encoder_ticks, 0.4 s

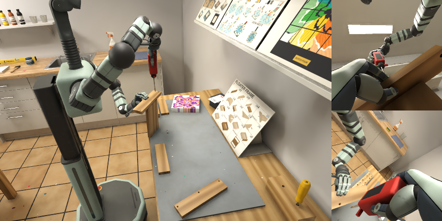R joints 138 32 78 93 56 -50 -82, 429 -49 464, -4 0 -100, 16 99 -1, 35, tips 13 13 104, 17 60 105, 3 61 105, -11 60 102. L joints 39 35 76 105 -67 -35 -130, 371 -22 233, 47 -87 10, 5 -9 -99, 12, tips 13 -27 104, 13 -51 106, 3 -52 105, -10 -53 102. Torso joints 833. Base. Camera 185 -1081 816, 24 82 -53, 95 -32 -7
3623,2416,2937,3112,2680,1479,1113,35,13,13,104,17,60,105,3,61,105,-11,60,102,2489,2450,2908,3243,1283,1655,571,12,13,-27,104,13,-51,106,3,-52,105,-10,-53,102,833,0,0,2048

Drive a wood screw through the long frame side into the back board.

3624,2415,2937,3109,2680,1477,1112,20,19,66,75,17,28,89,4,44,99,-10,51,99,2479,2446,2910,3232,1269,1638,578,0,16,-53,92,16,-32,98,4,-45,102,-9,-49,101,833,0,0,2048
